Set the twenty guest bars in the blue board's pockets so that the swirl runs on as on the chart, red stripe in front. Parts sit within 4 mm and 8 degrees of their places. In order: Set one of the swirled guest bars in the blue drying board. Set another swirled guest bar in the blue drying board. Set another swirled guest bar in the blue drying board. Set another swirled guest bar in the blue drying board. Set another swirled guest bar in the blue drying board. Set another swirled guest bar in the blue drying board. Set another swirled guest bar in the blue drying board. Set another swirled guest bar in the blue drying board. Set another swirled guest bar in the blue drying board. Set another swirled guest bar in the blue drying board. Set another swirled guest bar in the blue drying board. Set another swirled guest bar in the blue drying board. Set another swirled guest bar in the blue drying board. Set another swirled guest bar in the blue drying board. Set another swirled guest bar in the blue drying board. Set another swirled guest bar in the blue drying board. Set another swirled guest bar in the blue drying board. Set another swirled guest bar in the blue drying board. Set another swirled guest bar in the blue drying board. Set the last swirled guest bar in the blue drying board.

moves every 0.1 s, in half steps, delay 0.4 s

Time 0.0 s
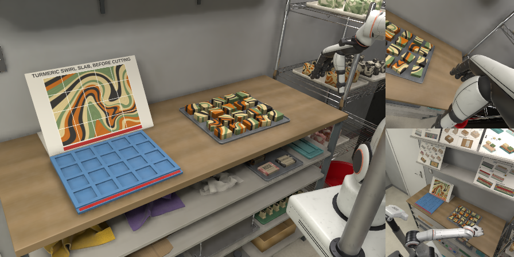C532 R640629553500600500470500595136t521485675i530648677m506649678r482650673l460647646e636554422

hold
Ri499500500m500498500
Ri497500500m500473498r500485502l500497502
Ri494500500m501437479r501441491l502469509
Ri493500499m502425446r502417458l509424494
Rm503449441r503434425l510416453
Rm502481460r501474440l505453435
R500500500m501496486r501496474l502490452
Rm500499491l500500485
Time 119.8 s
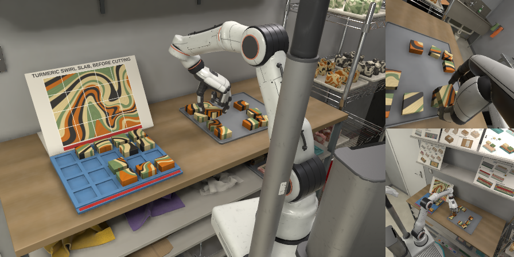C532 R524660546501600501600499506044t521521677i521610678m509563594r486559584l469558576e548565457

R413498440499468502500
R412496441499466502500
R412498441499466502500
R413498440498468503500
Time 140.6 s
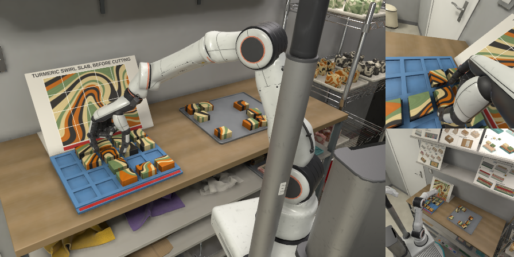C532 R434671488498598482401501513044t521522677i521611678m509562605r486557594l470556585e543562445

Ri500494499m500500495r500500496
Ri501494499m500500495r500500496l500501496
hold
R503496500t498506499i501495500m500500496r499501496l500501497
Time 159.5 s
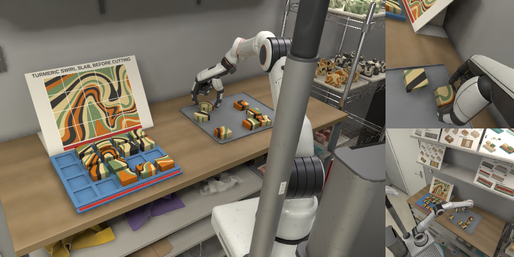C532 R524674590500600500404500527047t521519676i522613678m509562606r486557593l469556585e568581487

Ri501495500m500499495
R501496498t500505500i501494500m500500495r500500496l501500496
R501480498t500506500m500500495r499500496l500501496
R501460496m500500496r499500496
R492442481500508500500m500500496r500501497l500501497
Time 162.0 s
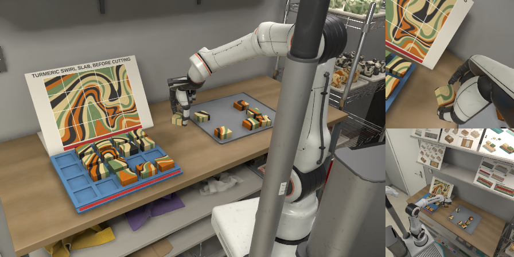C532 R493659529500600500462500592044t521522677i522611678m509563594r486559584l470557576e571553427

R455502414498536499500
R458508416496536499500
R462512421496534499500
R472516441496526499500
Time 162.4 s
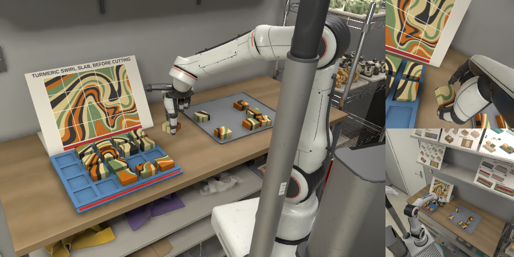C532 R485659515500600501483499599044t521522677i522611678m509563594r486559584l470557576e571553425

R480520460496516499500
R493516480496508499500
hold
R503500500
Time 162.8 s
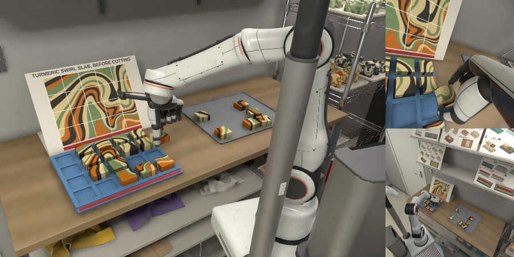C532 R476661497499600502510498599044t521522677i522611678m509563594r486559584l470557576e565554426

hold
hold
hold
hold
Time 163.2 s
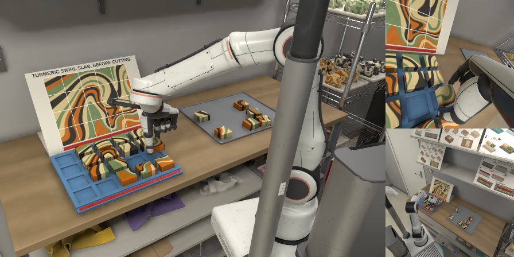C532 R473664492500600501518499598044t521522677i522611678m509563594r486559584l470557576e560554427

hold
R504500501
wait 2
R500516503500502500500
R499534504500504500500
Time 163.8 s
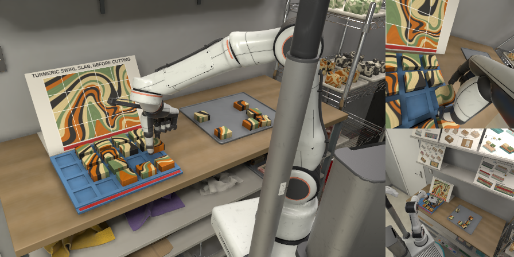C532 R473664492500600500518500598044t521522677i522611678m509563594r486559584l470557576e560554427

R500538503t502505499i500494499
R502528501
R503518500
R503510500
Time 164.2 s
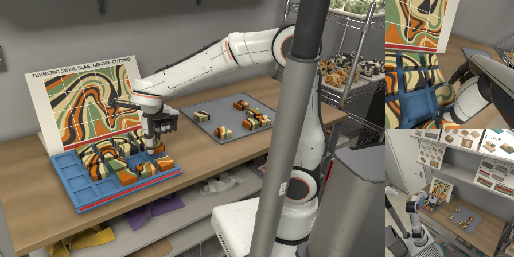C532 R473667492500600500519500598044t521522677i522611678m509563594r486559584l470557576e559555427

Rt499506500i500495500
R503500500
hold
hold
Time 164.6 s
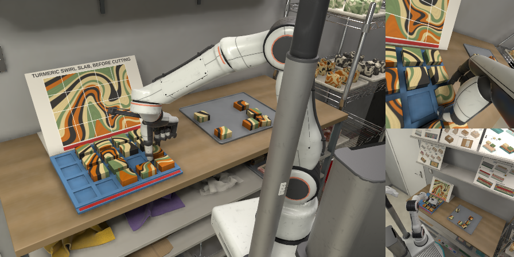C532 R473673493500600500520500598044t523521676i521610678m509563594r486559584l470557576e555556429

Rt500503500i501497500
Rt500499500i500499500
Ri500501500
Rt500498500i500502500
Rt500498500i500503500
Rt500497500i500503500
Rt500498500i500503500
hold
R500488500i500502500
R500472500
R512454507500494500500i500500499m500499504r500499503l500499502
R532444517500486500500t499501500i500499500m500499507r500501505l500500504
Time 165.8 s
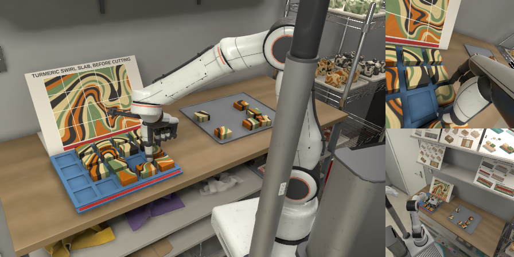C532 R473673492500600500520500598050t522518677i521614678m509563594r486559584l470557576e555556429

R553448530500478500500t499498500i500502500m500500508r500500505l500500504
R567464540500470500500m500500506r499500504l500500504
R576480545500466500500m500500504r499500503
R580488547500464500500r500500503l501500502
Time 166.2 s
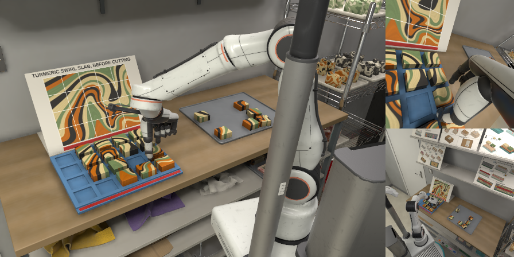C532 R474666494500600500517500599050t522517677i521615678m509562597r486558586l469557578e562554427

R578492546502466501500r500499502l501500502
R576496545502468501500m500500501l501499501
R572498541502470501500r500499501l501499501
R562498537502474501500r500499501
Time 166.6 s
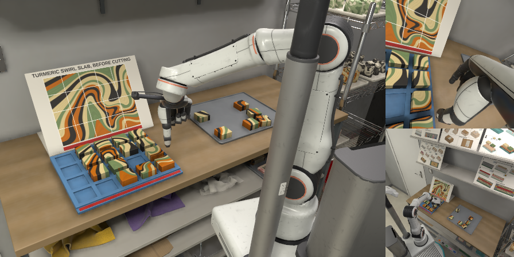C532 R487660501500600500496500600052t521516677i521617678m509562604r485559591l469557582e575553422

R558498533503476500500
R554498531503478500500
R548498529501480498500
R547498528501480498500
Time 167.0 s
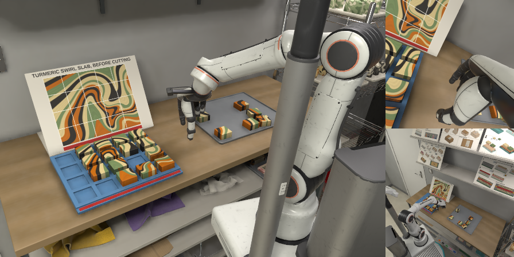C532 R504659512500600499469501595053t521515677i521617678m509562606r486558593l470556584e584554411

R547500528501480498500
R547500528500480500500
R548500529500480500500
R550500530500478500500
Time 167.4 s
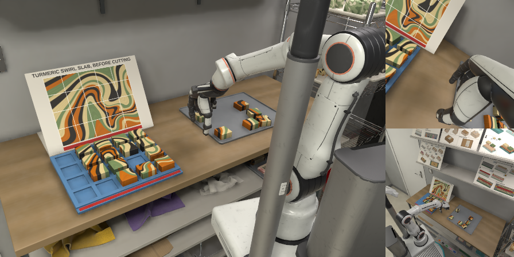C532 R514659518500600499455500589053t521515677i521617678m509562606r486557594l470556584e583554409

R553500532501476498500
R560500537501474498500
R566500539500470500500
R573500542500468500500
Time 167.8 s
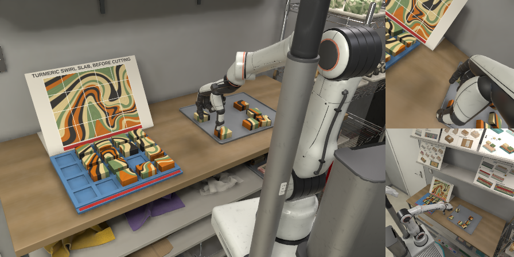C532 R524659524500600499441500581053t521515677i521617678m509562606r486557594l470556584e579554411

R578500546500466500500
R580502547498464499500
R580504547498464499500
R580508547498464499500
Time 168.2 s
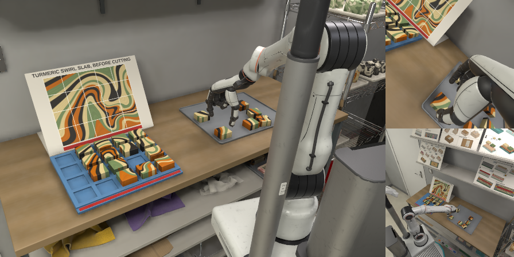C532 R539659533500600500424500565053t521515677i521617678m509562606r486557594l470556584e575553423

R578514546500464497500
R570524543500468497500
R555530534498474499500
R537532520500482497500
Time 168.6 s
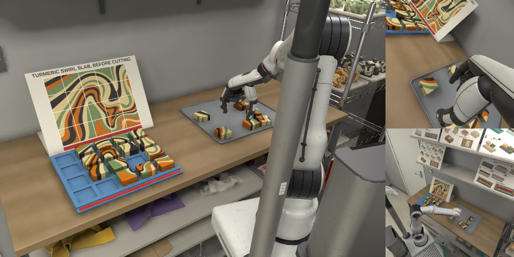C532 R556659544499600501409499542053t521515677i521617678m509562606r486557594l470556584e578555442

R517526508500492497500
R504512501
hold
hold
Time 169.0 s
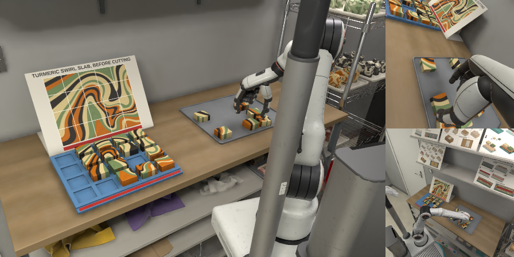C532 R570664552499600500402499521053t521515677i521617678m509562606r486557594l470556584e583561458

hold
hold
hold
R498498496
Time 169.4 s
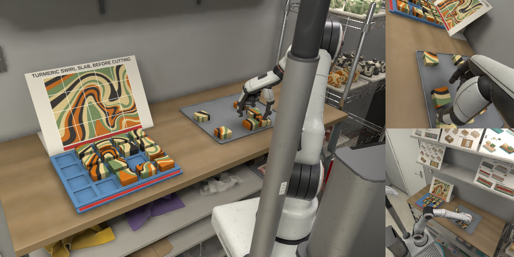C532 R571667553499600500402499519053t521515677i521617678m509562606r486557594l470556584e584562460

hold
hold
hold
R498516499
R496534499t500503500i500497500
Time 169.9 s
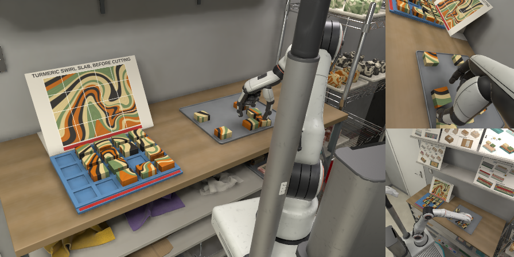C532 R571667553500600500402500519053t521515677i521617678m509562606r486557594l470556584e583562459

R497536498t500505500i500495500
R500526497i500495500
R501516498t500504500i500495500
Rt500504500i500495500
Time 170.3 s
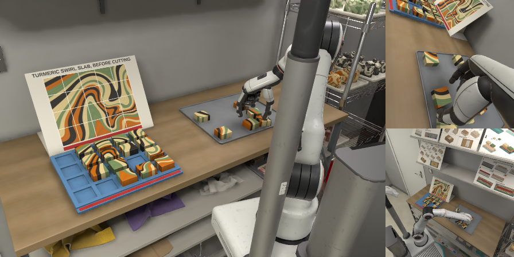C532 R571668553500600500402500519053t521515677i521617678m509562606r486557594l470556584e583562460

R501500498t499504500i501500500
Rt499501500i500498500
Rt500504499i500495499m500500496r500501497l500500497
Rm500499495r500500496
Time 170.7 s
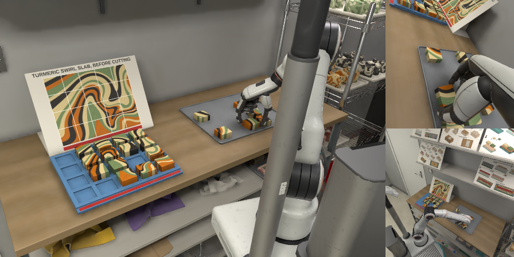C532 R570675553500600500402500519045t522520677i521612678m509562606r486557594l470556584e584563462

R498496499t500505500i500493500m500500495r500500496l501501496
R498480499i501495500m500500495r500500496l501501496
R498460496t500506500m500500496r500500496
R485442486m500500496r500501496l500501497
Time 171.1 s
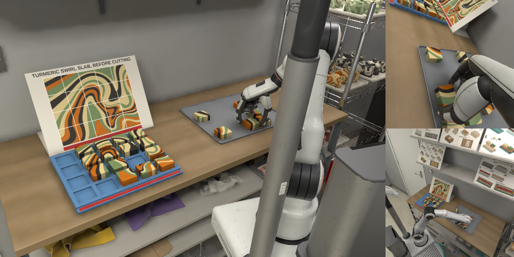C532 R570675553500600500402500519044t522521677i521611678m509562603r486558592l470556582e584563462

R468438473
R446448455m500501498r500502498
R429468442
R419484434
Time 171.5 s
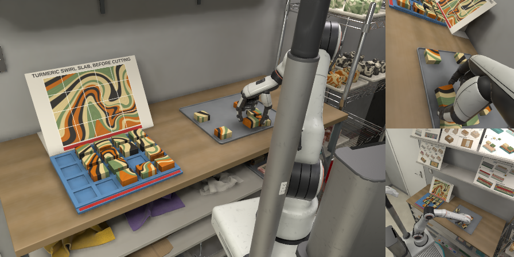C532 R570671553500600500402500519043t521521677i521610678m509562597r486557587l470557578e583562460

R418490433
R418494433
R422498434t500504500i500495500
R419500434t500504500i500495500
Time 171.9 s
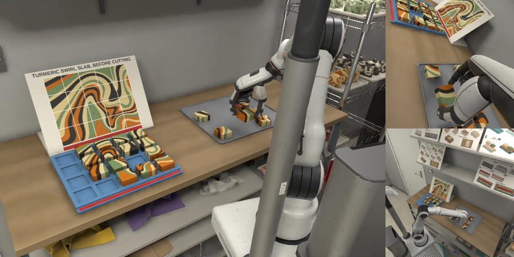C532 R557660542500600501402500519044t521521677i522610678m509562594r486559584l469558576e577556444

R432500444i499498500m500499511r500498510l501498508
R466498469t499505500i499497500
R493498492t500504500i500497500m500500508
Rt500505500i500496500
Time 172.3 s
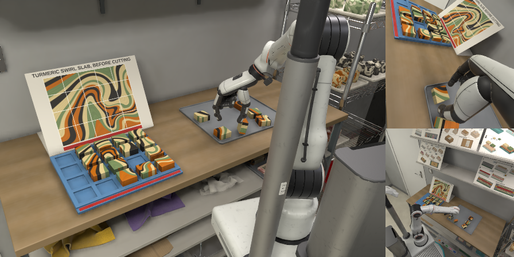C532 R539660528501600500402501519034t522528677i522603678m509562594r486559584l469558576e574553430

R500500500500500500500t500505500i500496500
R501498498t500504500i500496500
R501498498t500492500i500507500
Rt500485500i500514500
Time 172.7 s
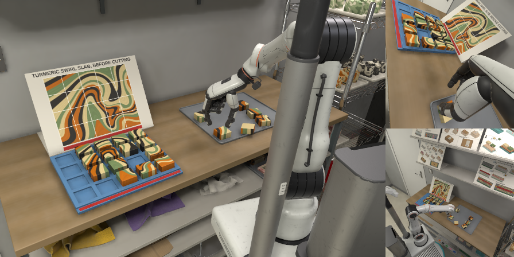C532 R532659522500600500402500519026t521533677i522600678m509561605r486557594l470555584e574553427

Rt500481500i500518500
hold
hold
hold
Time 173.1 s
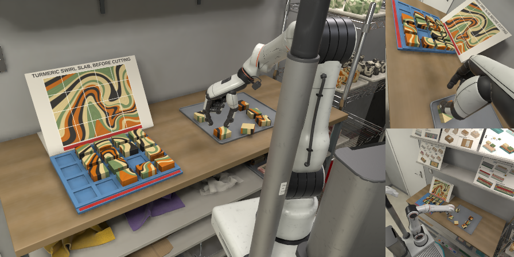C532 R532659522501600501402501519029t521532677i522602678m509562605r486557594l470555584e574553427

hold
hold
hold
R503500500
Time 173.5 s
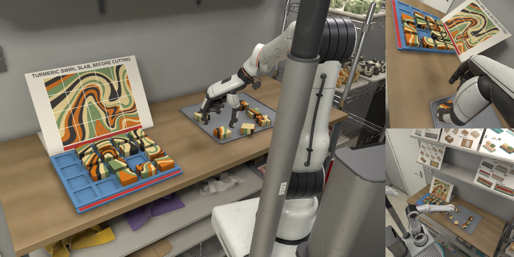C532 R532659522501600501402500519051t522516677i522616678m509562605r486557594l470555584e574553427

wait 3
R503482500
R508462503502504501500
R521442508502512501500
R536436515499518502500
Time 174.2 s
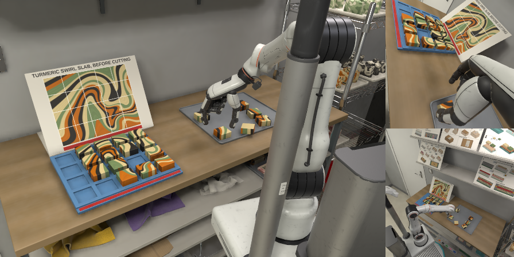C532 R532659522501600501402500519052t522516677i522616678m509562605r486557594l470555584e574553427

R554444525498526499500
R564462531498532499500
R570476533500536500500
R572488531498536499500
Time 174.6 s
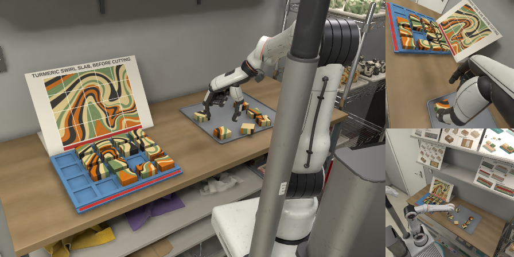C532 R535650524500600501403499525052t522516677i522616678m509562606r486557594l470555584e575553423

R570496530498534499500
R569500532501534498500
R569500532501536498500
R567500530500534497500
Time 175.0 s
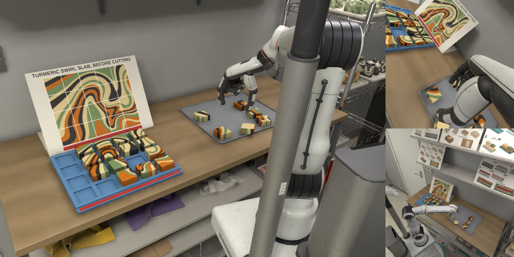C532 R551643531499600500414499550052t521516677i522616678m509562606r486557594l470555584e575553419

R564500528501532496500
R556500525502528497500
R541500518501522498500
R529500512501514498500
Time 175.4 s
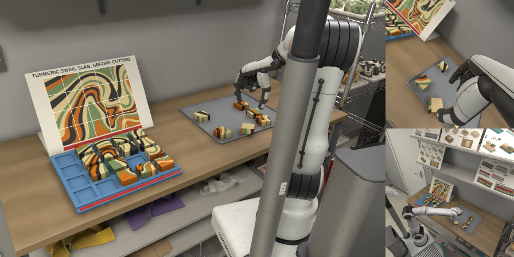C532 R566642538499600499430500571052t521516677i522616678m509562606r486557594l470555584e575553420

R515500506
R504500501501502498500
hold
hold
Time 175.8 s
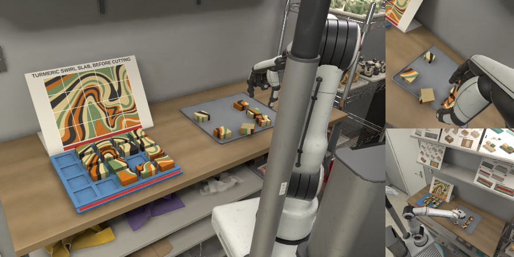C532 R575642542499600500443500582052t521516677i522616678m509562606r486557594l470555584e575553421

R498500509501494498500
R497500518500486500500
R494500531500476500500
R494500538500470500500
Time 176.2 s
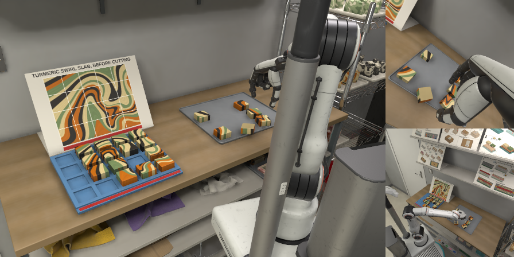C532 R576643542499600500443500582052t521516677i522616678m509562606r486557594l470555584e575553421

R492500544500466500500
R491498546500464500500
R490498547499464502500
R491500546499464502500
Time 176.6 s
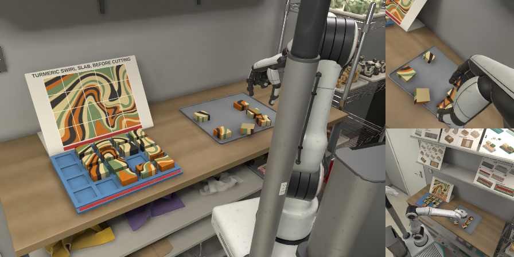C532 R575643549500600500430500572052t521516677i522616678m509562606r486557594l470555584e577554431

R491500546502464501500
R491500546502464501500
R492500544499466502500
R493500540499470502500
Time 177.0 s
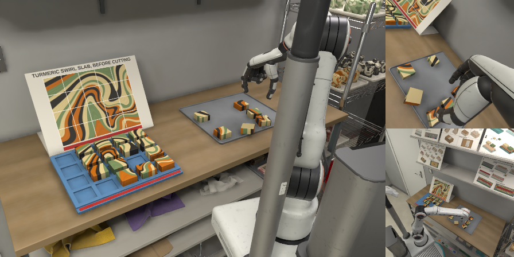C532 R573643559501600499413501550052t521516677i522616678m509562606r486557594l470555584e581557449

R494498528500478500500
R497498518502484501500
R498498506
hold
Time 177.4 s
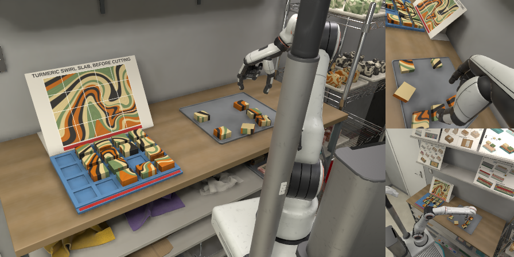C532 R571643569500600500403500526052t521516677i522616678m509562606r486557594l470555584e583565465

hold
hold
hold
hold
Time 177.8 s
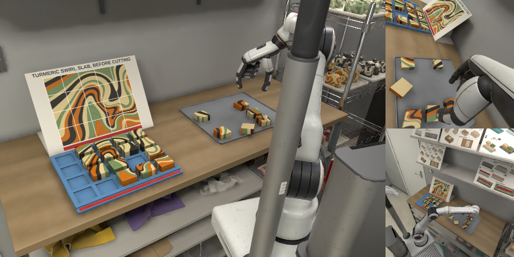C532 R570643571500600500402500518052t521516677i522616678m509562606r486557594l470555584e584567469

hold
R501496498
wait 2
R500498497
hold
R498498493496500499500
R498498486491500498500
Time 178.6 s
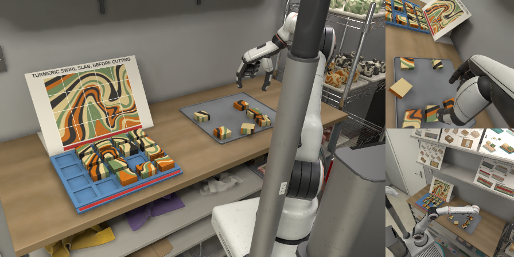C532 R570643572500600500402500519052t521516677i522616678m509562606r486557594l470555584e584567469

R497498478484502501500
R496498469478504503500
R496500462472504504500
R497500458468504503500
R496500455465506504500
R495502454464506505500
